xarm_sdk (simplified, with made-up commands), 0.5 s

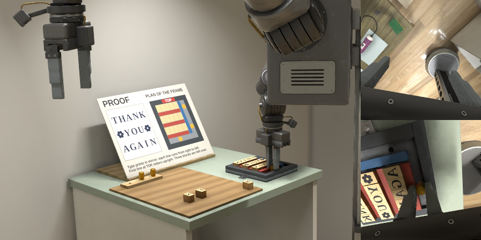R 196 -467 40, 1 0 -100, -85 53 -1, 16. L 461 469 457, 0 0 -100, 0 -100 0, 110. Camera -31 1496 621, 26 -94 -21, -97 -26 -4
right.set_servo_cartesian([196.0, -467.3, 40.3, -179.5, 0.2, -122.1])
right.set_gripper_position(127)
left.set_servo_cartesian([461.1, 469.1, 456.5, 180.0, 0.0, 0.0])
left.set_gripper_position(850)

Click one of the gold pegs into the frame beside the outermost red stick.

right.set_servo_cartesian([196.3, -467.4, 47.1, -179.6, 0.2, -122.1])
right.set_gripper_position(243)
left.set_servo_cartesian([461.2, 469.3, 456.4, 180.0, 0.0, 0.0])
